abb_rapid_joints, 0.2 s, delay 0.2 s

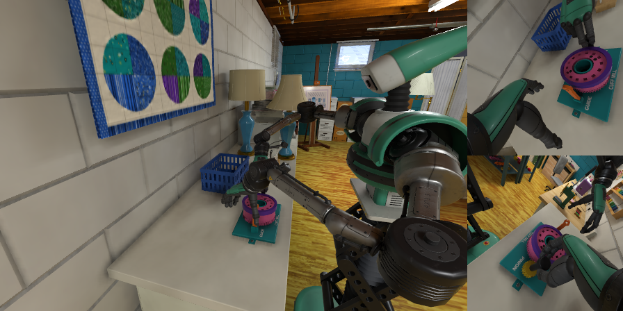R joints 96 39 -107 98 122 -50 -55, 420 -29 105, -1 -1 -100, -15 99 -1, 24, tips 15 28 124, 24 66 125, 7 67 125, -10 42 56, -22 42 51. L joints 40 69 -41 119 73 -61 2, 447 217 134, 0 1 -100, -77 63 0, 96, tips 15 17 120, 21 -111 122, 4 -112 123, -12 -112 118, -28 -109 99. Torso joints 354. Base. Camera 304 799 548, 28 -90 -34, -96 -29 -1
T_ROB_R: MoveAbsJ [95.8,39.1,-107.5,98.3,121.8,-49.9,-54.6], vmax, fine, tool0;
T_ROB_R: g_MoveTo 23.6;
T_ROB_R: Set_thumb [15.0,27.9,123.8];
T_ROB_R: Set_index [24.0,65.7,125.5];
T_ROB_R: Set_middle [6.6,67.4,125.5];
T_ROB_R: Set_ring [-9.8,41.9,55.8];
T_ROB_R: Set_little [-21.9,41.7,50.6];
T_ROB_L: MoveAbsJ [40.0,68.9,-40.8,118.9,73.3,-60.7,2.3], vmax, fine, tool0;
T_ROB_L: g_MoveTo 96.0;
T_ROB_L: Set_thumb [14.6,17.1,120.4];
T_ROB_L: Set_index [20.8,-110.9,121.9];
T_ROB_L: Set_middle [3.6,-111.5,123.0];
T_ROB_L: Set_ring [-12.5,-112.0,118.5];
T_ROB_L: Set_little [-28.4,-109.0,98.7];
Set_torso [354.5];
Set_base [0.0,0.0,0.0];

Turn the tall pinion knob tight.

T_ROB_R: MoveAbsJ [113.6,39.6,-127.9,113.6,95.7,-25.4,2.8], vmax, fine, tool0;
T_ROB_R: g_MoveTo 9.0;
T_ROB_R: Set_thumb [16.2,42.4,119.3];
T_ROB_R: Set_index [22.5,56.1,122.6];
T_ROB_R: Set_middle [6.1,57.7,121.6];
T_ROB_R: Set_ring [-9.9,41.7,56.3];
T_ROB_R: Set_little [-21.6,41.7,50.5];
T_ROB_L: MoveAbsJ [40.2,68.7,-40.9,118.9,73.1,-60.9,2.4], vmax, fine, tool0;
T_ROB_L: Set_thumb [14.7,17.4,120.4];
T_ROB_L: Set_middle [4.1,-111.4,122.8];
T_ROB_L: Set_ring [-12.5,-111.8,118.5];
T_ROB_L: Set_little [-28.3,-108.9,98.8];
Set_base [0.1,-0.1,0.0];
